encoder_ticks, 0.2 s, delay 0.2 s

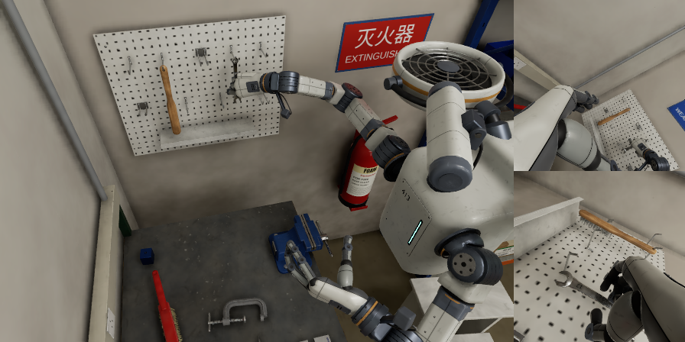R joints 119 89 -91 103 38 -77 -29, 422 -577 518, 5 -94 -34, 99 10 -12, 16, tips 17 25 106, 17 68 108, 6 43 74, -10 42 64, -21 39 59. L joints 31 24 16 124 91 -71 79, 397 101 559, -11 -98 17, -99 12 3, 96, tips 15 12 123, 21 -106 124, 4 -106 125, -13 -107 122, -28 -104 102. Torso joints 677. Camera 609 445 1168, -16 -68 -72, -97 23 0
3404,3056,1010,3220,2480,1168,1721,16,17,25,106,17,68,108,6,43,74,-10,42,64,-21,39,59,2403,2321,2224,3464,3087,1238,2947,96,15,12,123,21,-106,124,4,-106,125,-13,-107,122,-28,-104,102,677

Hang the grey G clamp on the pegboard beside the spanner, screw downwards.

3400,3025,1030,3298,2473,1075,1774,16,17,24,106,17,69,108,6,43,74,-10,41,65,-21,39,60,2403,2321,2224,3465,3087,1238,2947,96,15,12,123,21,-106,124,4,-106,125,-13,-107,122,-28,-104,102,677
